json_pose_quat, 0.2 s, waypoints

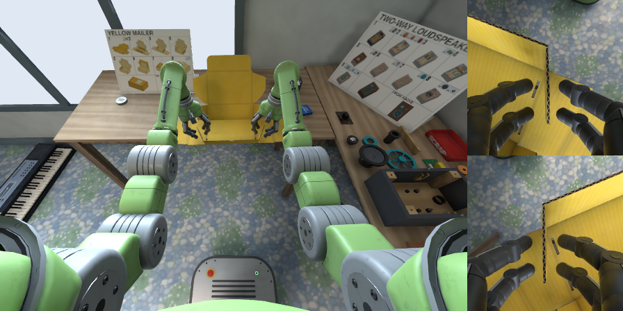R 643 -122 62, -6 20 -98, 31 94 17, 27, tips 18 -21 146, 18 22 146, -18 20 146, -18 -20 146. L 637 147 63, -5 -20 -98, -36 92 -17, 28, tips 18 22 146, 18 -21 146, -18 -21 146, -18 22 146. Base. Head 0 55. Camera 107 0 646, 57 0 -82, 0 -100 0
{"right": {"position": [0.643, -0.122, 0.062], "rotation": [0.045, -0.154, -0.983, -0.093], "gripper": 0.027, "thumb": [0.018, -0.021, 0.146], "index": [0.018, 0.022, 0.146], "middle": [-0.018, 0.020, 0.146], "ring": [-0.018, -0.020, 0.146]}, "left": {"position": [0.637, 0.147, 0.063], "rotation": [0.044, 0.179, -0.978, 0.092], "gripper": 0.028, "thumb": [0.018, 0.022, 0.146], "index": [0.018, -0.021, 0.146], "middle": [-0.018, -0.021, 0.146], "ring": [-0.018, 0.022, 0.146]}, "base": [0.000, 0.000, 0.000], "head": [0.002, 0.961]}

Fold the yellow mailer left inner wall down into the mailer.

{"right": {"gripper": 0.032, "thumb": [0.018, -0.023, 0.146], "index": [0.018, 0.024, 0.147], "middle": [-0.018, 0.023, 0.146], "ring": [-0.018, -0.024, 0.146]}, "left": {"position": [0.637, 0.146, 0.063], "gripper": 0.032, "thumb": [0.018, 0.024, 0.147], "index": [0.018, -0.024, 0.147], "middle": [-0.018, -0.023, 0.147], "ring": [-0.018, 0.024, 0.146]}}
